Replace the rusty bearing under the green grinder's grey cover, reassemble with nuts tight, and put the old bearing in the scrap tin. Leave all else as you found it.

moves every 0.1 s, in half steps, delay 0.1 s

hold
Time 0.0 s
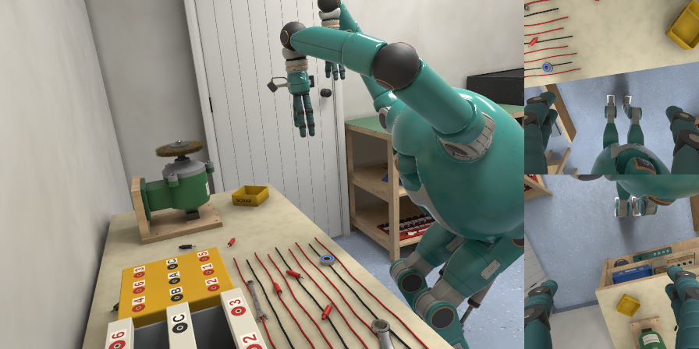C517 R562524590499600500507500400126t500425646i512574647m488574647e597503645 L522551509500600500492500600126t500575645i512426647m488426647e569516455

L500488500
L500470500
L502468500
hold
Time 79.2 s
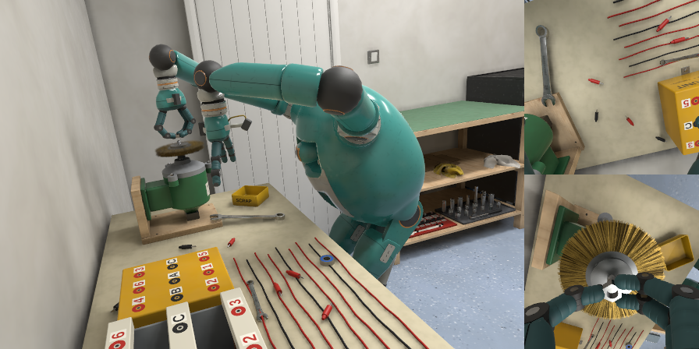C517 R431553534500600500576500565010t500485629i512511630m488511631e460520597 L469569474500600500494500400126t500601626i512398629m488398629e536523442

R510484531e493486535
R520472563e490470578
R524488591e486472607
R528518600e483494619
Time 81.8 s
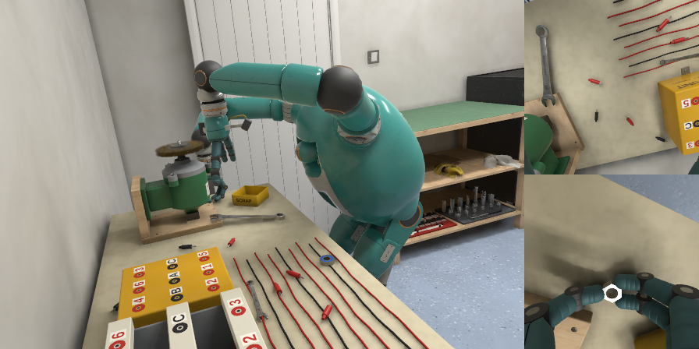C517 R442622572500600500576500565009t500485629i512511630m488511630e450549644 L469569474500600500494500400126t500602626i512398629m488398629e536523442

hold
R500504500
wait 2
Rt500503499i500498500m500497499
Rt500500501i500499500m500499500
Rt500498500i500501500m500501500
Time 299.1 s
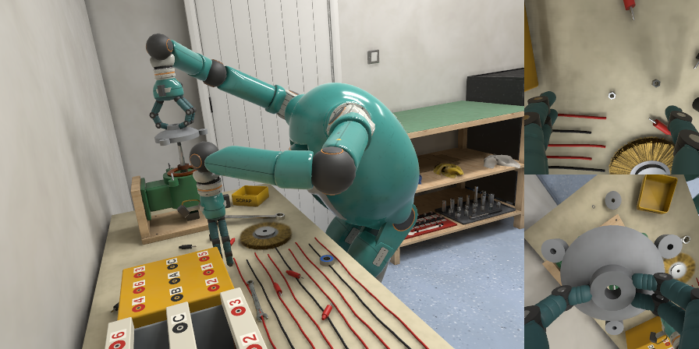C517 R430545535500600500597500476038t500472630i512528631m488527631e457511600 L461611465500600500474500596126t500573646i512428647m488428647e528561432

R488478577e489486571 L490410559t500489500m500511500
R487490593e488492589 L488410577t500491499i500510499m500510499e444458523
R486500597e489500594 L485416585t500493500i500511500m500511500e441438529
R486504597e493506593 L483418584t500494500i500511500m500511500e441428537
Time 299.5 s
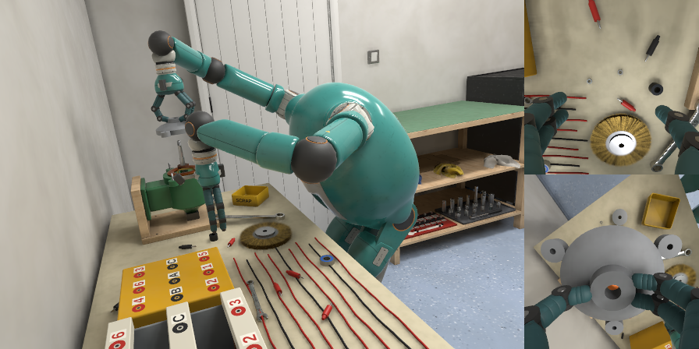C517 R428543551500600499597500476038t500472630i512528631m488527631e455510613 L458595478499600500474500597102t500561646i512441647m488441647e520555435

R486502597502500500500e498508587 L479416583t500494500i500512500m500512500e440424543
R486502599e503510584 L477414583t500493500i500511500m500511500e445422550
R486504599e509508584 L473414582t500493500i500511500m500511500e449420557
R486504597e520498582 L469414581t500492500i500512500m500512500e453418568
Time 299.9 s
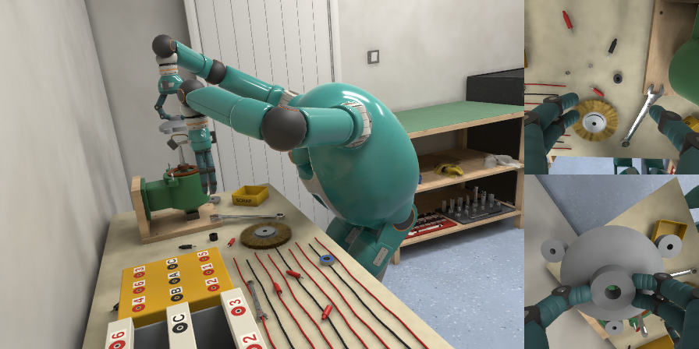C517 R425544572499600500597501476038t500472630i512528631m488527631e454512633 L453576496500600500474500596081t500553646i512454647m488455647e508539445

R486502597e525498577 L465416579t500492500i500512500m500512500e454424572
R486502597e524508572 L462416576502498500500t500491500i500510500m500506500e461426578
R490500576e518510553 L457420577t500491500i500505500m500505500e468424587
R495500536 L453426580500500500500t500491500i500503500m500504500e466436597
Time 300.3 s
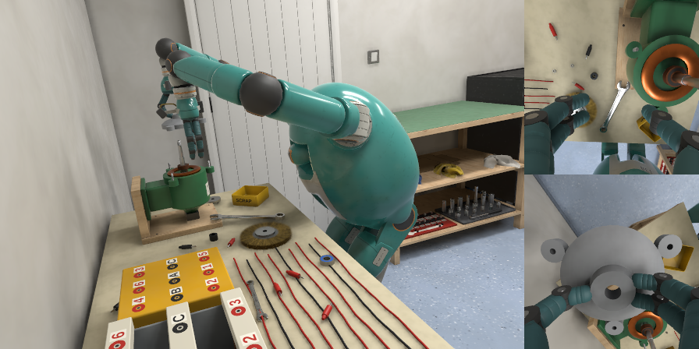C517 R421545595500600500597500476038t500472630i512528631m488527631e460513653 L444556515500600500472500596059t500542646i512467647m488466647e496518465

L446446583t500500499m500502500e458460606
L435476589t500497499i500505499m500505499
R500498498 L444496572t500496500i500501500m500501500
L474500537
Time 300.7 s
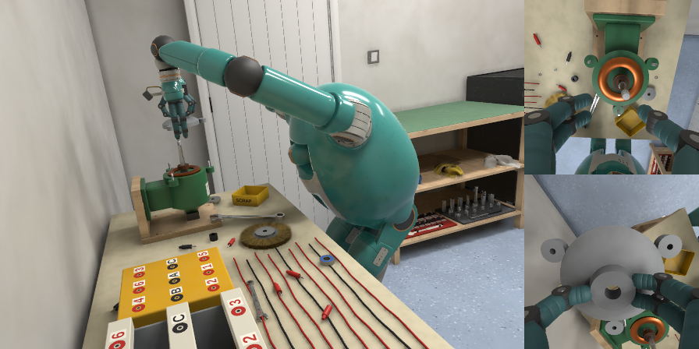C517 R421545595500600500597500476038t500472630i512528631m488527631e460513653 L433548532500600500473500596052t500539645i512470647m488469646e489513483

Lt500495500
Lt500499500i500501500m500501500
Lt500496499i500504499m500504499
Lt500498500i500499500m500500499
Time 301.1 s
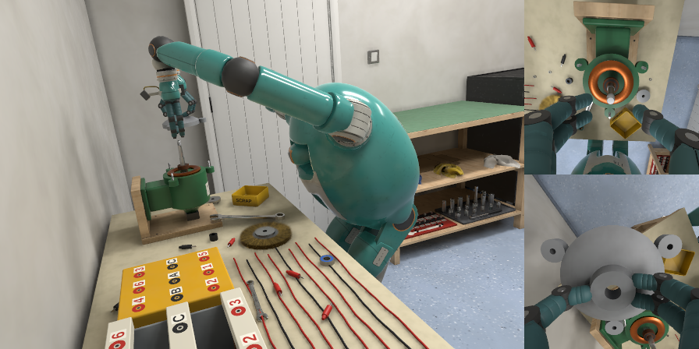C517 R421545595500600500597501476038t500472630i512528631m488527631e460513653 L431548534500600500473500596047t500534645i512470647m488469647e487513489

Li500499500m500499500
R498498500 L500498500
hold
hold
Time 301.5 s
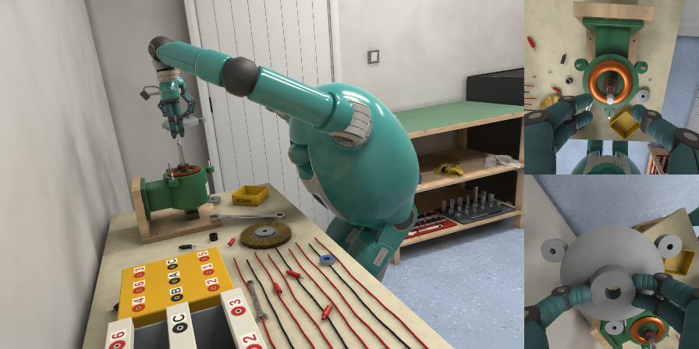C517 R421545595500600500597501476038t500472630i512528631m488527631e460513653 L431548534500600500473500596045t500532645i512470647m488469646e487513489

hold
L500522500
L498544498
R500498500 L498554498
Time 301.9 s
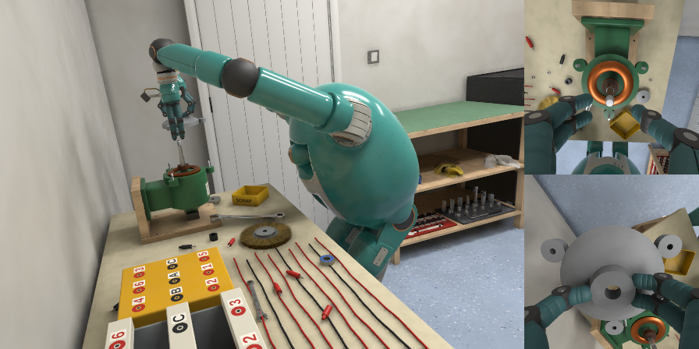C517 R421545595500600500597500476038t500472630i512528631m488527631e460513653 L431553534500600500473500596045t500532645i512470647m488469647e486515487

L500550500
L500552500500500498500
L500552500
L500552498
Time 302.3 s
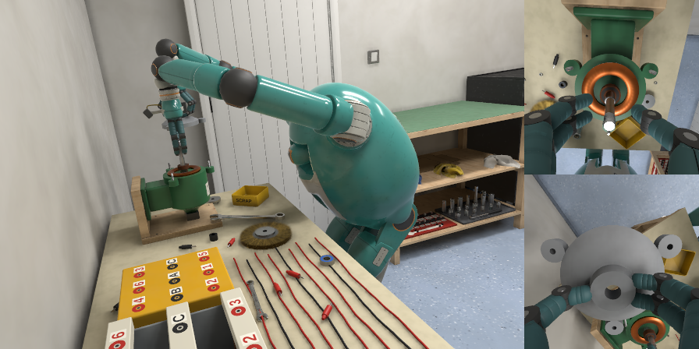C517 R421545596500600500597501476038t500472630i512528631m488527631e460513653 L431563534501600500473500596045t500532645i512470647m488469647e485519485

L502548500
L502534500
L500520500
L500514500
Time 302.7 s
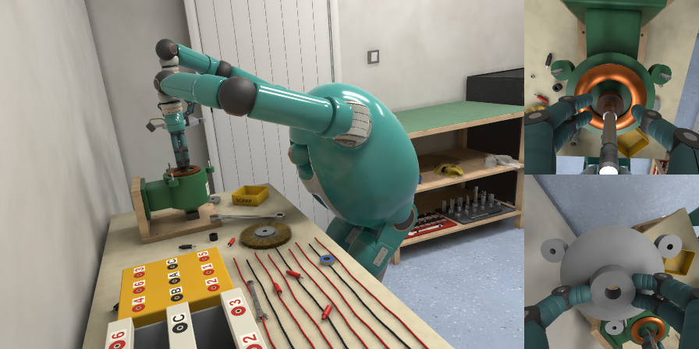C517 R421545595500600500597500476038t500472630i512528631m488527631e460513653 L431572534501600500473500596045t500532645i512470647m488469647e484524482

L500512500
L500508500
hold
hold
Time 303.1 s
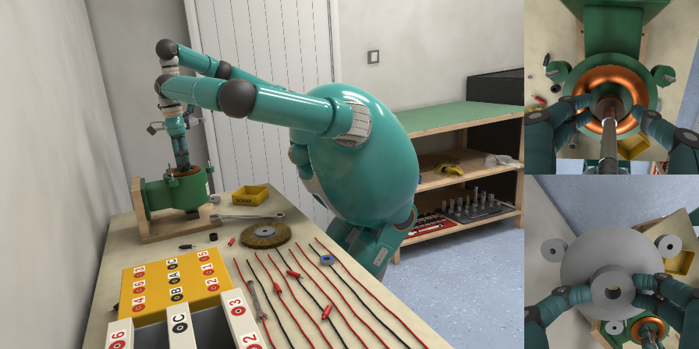C517 R421545595500600500597500476038t500472630i512528631m488527631e460513653 L431574534501600500473500596045t500532645i512470647m488469647e484525482

Lt500496500i500504500m500504500
Lt500495500i500505500m500505500
Li500505500m500505500
Lt500495500i500505500m500505500
Lt500495500i500505500m500505500
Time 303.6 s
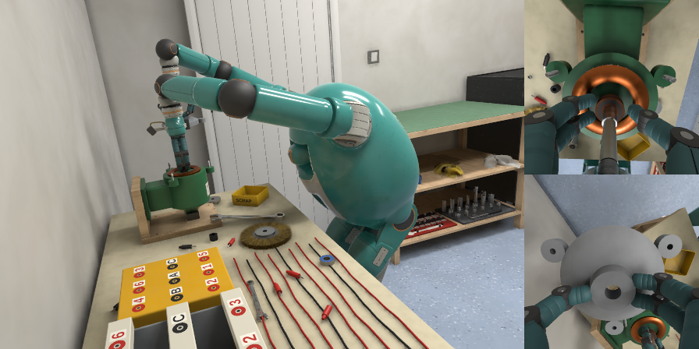C517 R421545595500600500597500476038t500472630i512528631m488527631e460513653 L431574534501600500473500596036t500528645i512474647m488474647e484525482

Li500505500m500505500
Lt500495500i500505500m500505500
Lt500498500i500502500m500505500
Lt500493498i500506498m500505498
Lt500478491i500517494m500516494
Lt500466481i500527488m500527488
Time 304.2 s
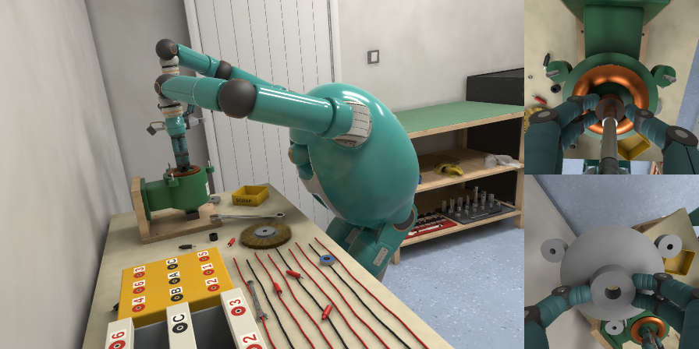C517 R421545595500600500597500476038t500472630i512528631m488527631e460513653 L431574534501600500473500596026t500522645i512479646m488479646e484525482

Lt500463479i500529487m500529487
L500498500i500530486m500530486
L500494498
L500488498
L500486500
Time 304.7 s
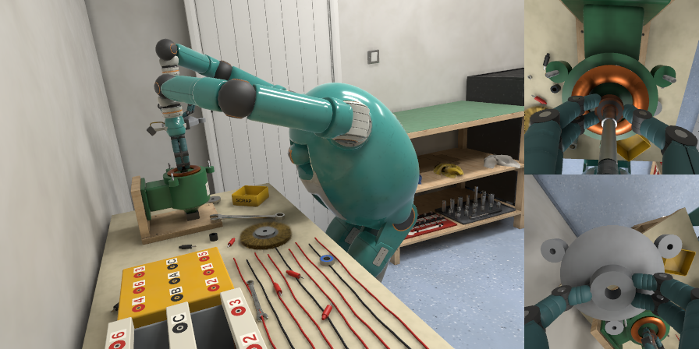C517 R421545596500600500597500476038t500472630i512528631m488527631e460513653 L431574534501600500473500596023t500521644i512480646m488479646e484525482

R502496500 L502482500
L502480500
L504482501i500527487
L504480501
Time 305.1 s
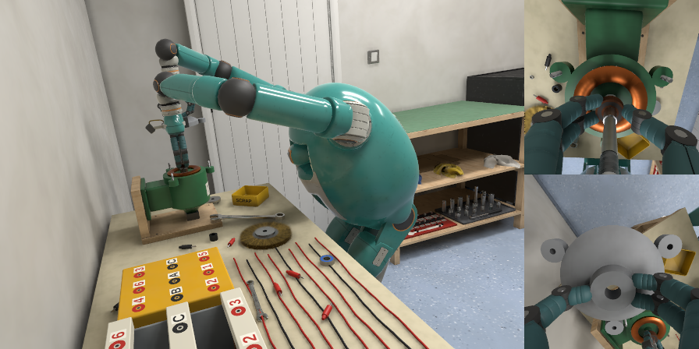C517 R421545596500600500597500476038t500472630i512528631m488527631e460513653 L430572534501600500473500596022t500520644i512482646m488479646e484524482

L504482501
L504486501
hold
hold
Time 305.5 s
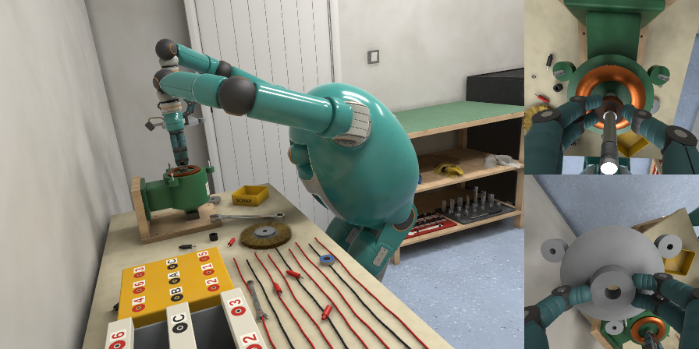C517 R421545596500600500597500476038t500472630i512528631m488527631e460513653 L430570534501600500473500596022t500520644i512482646m488479646e484523482

L504480501
L504476501
L504478501
L504482501
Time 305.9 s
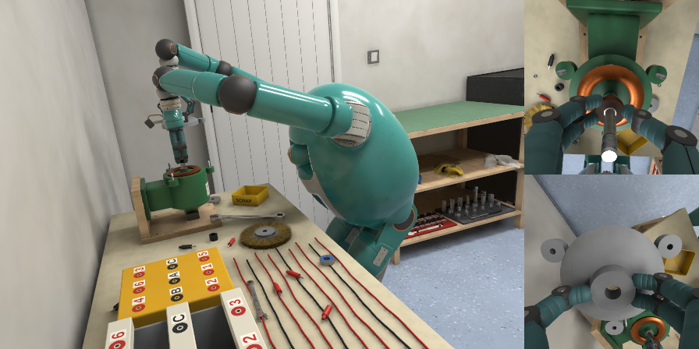C517 R421545596500600500597500476038t500472630i512528631m488527631e460513653 L430568534501600500473500596022t500520644i512482646m488479646e484522483

L504480501
L504480501
L504480501
L502486500
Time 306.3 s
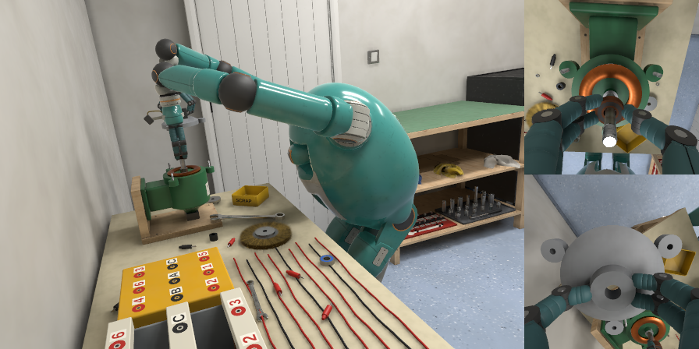C517 R421545596500600500597500476038t500472630i512528631m488527631e460513653 L431565534500600500473500596022t500520644i512482646m488479646e485521484

L500494500
hold
Lt500466481m500532485
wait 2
L500494500
L500488500
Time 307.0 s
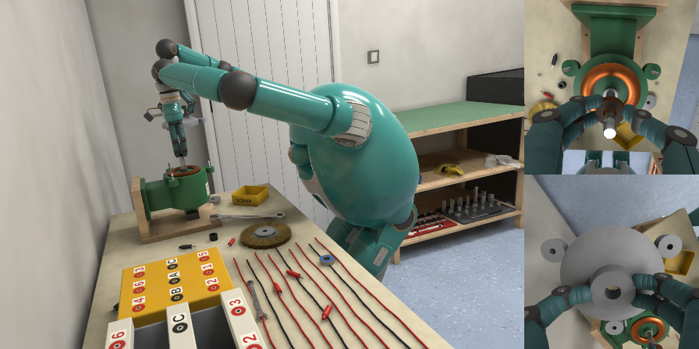C517 R421545596500600500597500476038t500472630i512528631m488527631e460513653 L431564534501600500473500596022t500520644i512482646m488479646e485520484

L502484500
L502482500
L500468500
L500452500
